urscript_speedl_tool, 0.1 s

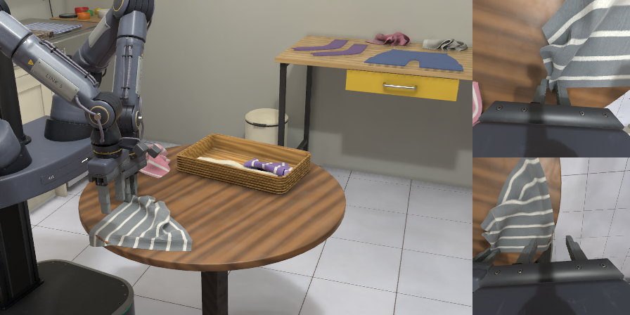R -285 619 1201, 1 100 0, -29 0 -96, 59. L -290 718 1427, 0 100 0, -45 0 -89, 18. Camera 731, 0 39 92, 100 0 0

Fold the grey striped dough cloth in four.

speedl(in_tool([0.000, 0.000, 0.000, 0.00, 0.00, 0.00]), a=5) # right
rq_move(119) # right
speedl(in_tool([-0.005, 0.008, 0.000, 0.00, 0.00, 0.00]), a=5) # left
rq_move(220) # left
